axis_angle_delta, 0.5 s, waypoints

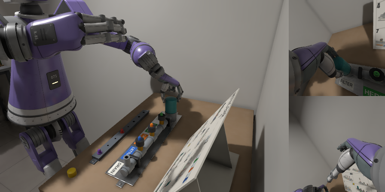R 416 -106 1315, 4 97 -24, 95 4 30, 96, tips 15 -12 123, 21 106 124, 4 106 125, -13 107 122. L 420 323 966, 0 0 -100, -77 -64 0, 49, tips 15 -14 124, 24 -77 125, 6 -78 125, -10 -40 62. Base. Camera 712 -427 1356, -46 78 -42, 87 49 -4

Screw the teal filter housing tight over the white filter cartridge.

right position: 0.0 0.0 0.0
left position: -0.1 0.0 -0.1; rotation: -0.01 0.01 -1.00 54.0; gripper: 3.4; thumb: 0.0 -1.7 -0.2; index: -0.1 0.9 -0.1; middle: 0.0 0.9 -0.2; ring: 0.0 0.0 -0.4
base: 0.0 0.0 0.0
